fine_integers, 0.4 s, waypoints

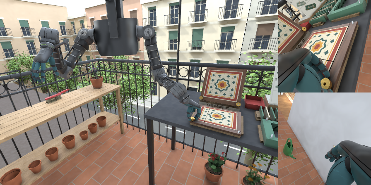R 557 -244 375, 0 0 -100, 100 0 0, 96, tips 15 -12 123, 21 106 124, 4 106 125, -13 107 122. L 426 519 45, 1 0 -100, 34 -94 1, 26, tips 15 -26 125, 24 -67 126, 6 -67 125, -10 -40 66. Base. Camera 1209 273 533, -93 -10 -36, -8 99 -6
55749,-24398,37542,22197,22202,-6,9600,1496,-1204,12306,2111,10565,12424,395,10633,12532,-1254,10669,12162,42598,51878,4492,30911,5357,131,2633,1476,-2573,12451,2391,-6686,12575,619,-6726,12534,-987,-4001,6621,0,0,0

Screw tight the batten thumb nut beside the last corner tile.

55663,-24351,37492,22208,22220,-3,9600,1492,-1200,12307,2113,10562,12425,393,10631,12533,-1256,10666,12164,42519,51762,4439,30850,5995,-26,555,1608,-3700,12128,2310,-6183,12395,629,-6239,12311,-987,-4001,6321,3,-6,1
